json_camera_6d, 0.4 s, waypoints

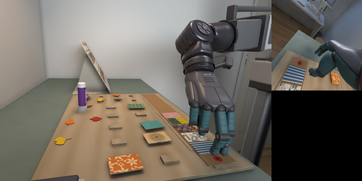R 151 97 321, -3 97 23, 3 23 -97, 55, tips 15 12 122, 24 83 123, 6 82 123, -9 31 78, -18 32 70. Base. Camera 1100, 5 -97 -26
{"arm": {"position": [0.151, 0.097, 0.321], "rotation": [0.999, 0.027, 0.033, 0.026, 0.229, -0.973], "gripper": 0.055, "thumb": [0.015, 0.012, 0.122], "index": [0.024, 0.083, 0.123], "middle": [0.006, 0.082, 0.123], "ring": [-0.009, 0.031, 0.078], "little": [-0.018, 0.032, 0.070]}, "base": [0.000, 0.000, 0.000]}

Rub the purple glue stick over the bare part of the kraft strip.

{"arm": {"position": [0.037, 0.036, 0.393], "rotation": [0.907, 0.147, -0.395, -0.418, 0.195, -0.887], "gripper": 0.055, "thumb": [0.015, 0.012, 0.122], "index": [0.024, 0.083, 0.123], "middle": [0.006, 0.082, 0.123], "ring": [-0.009, 0.031, 0.078], "little": [-0.018, 0.032, 0.070]}, "base": [0.000, 0.000, 0.000]}
